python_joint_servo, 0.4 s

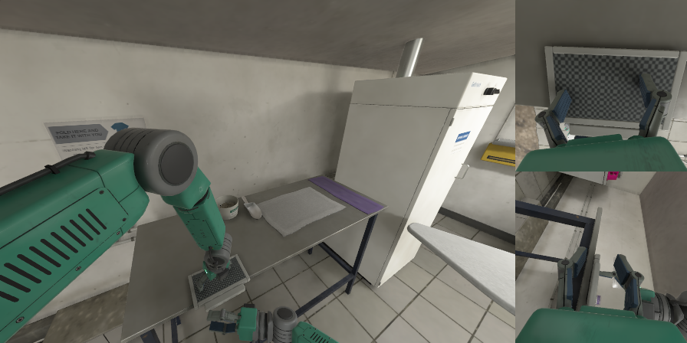R joints 33 3 109 58 -34 -42 -30, 404 185 897, -7 100 0, 0 0 100, 47. L joints 110 -12 6 94 109 19 133, 531 226 907, 22 24 -95, 78 -63 2, 106. Torso joints 484. Base. Head 8 24. Camera 134 11 1522, 91 12 -41, 13 -99 0
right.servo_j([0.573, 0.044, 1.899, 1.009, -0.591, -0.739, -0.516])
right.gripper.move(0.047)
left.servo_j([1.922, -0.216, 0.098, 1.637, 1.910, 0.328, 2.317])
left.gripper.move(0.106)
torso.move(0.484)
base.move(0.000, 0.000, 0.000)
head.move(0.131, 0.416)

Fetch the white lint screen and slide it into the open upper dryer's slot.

right.servo_j([0.596, 0.000, 1.906, 0.924, -0.580, -0.778, -0.529])
right.gripper.move(0.042)
left.servo_j([1.903, -0.211, 0.101, 1.623, 1.915, 0.343, 2.303])
left.gripper.move(0.104)
